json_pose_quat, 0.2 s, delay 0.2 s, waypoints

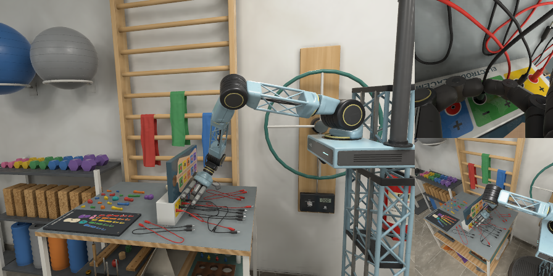R 774 -89 858, 49 37 -79, -1 91 42, 0, tips 0 -13 157, 30 109 170, 0 9 159, -30 112 167. Camera 542 1211 1394, 10 -98 -15, -99 -10 -4
{"arm": {"position": [0.774, -0.089, 0.858], "rotation": [0.248, 0.051, 0.944, 0.210], "gripper": 0.000, "thumb": [0.000, -0.013, 0.157], "index": [0.030, 0.109, 0.170], "middle": [0.000, 0.009, 0.159], "ring": [-0.030, 0.112, 0.167]}}

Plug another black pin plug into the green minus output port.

{"arm": {"position": [0.784, -0.090, 0.859], "rotation": [0.250, 0.051, 0.944, 0.210], "thumb": [0.000, 0.005, 0.144], "index": [0.030, 0.109, 0.169], "middle": [0.000, -0.021, 0.137], "ring": [-0.030, 0.109, 0.170]}}
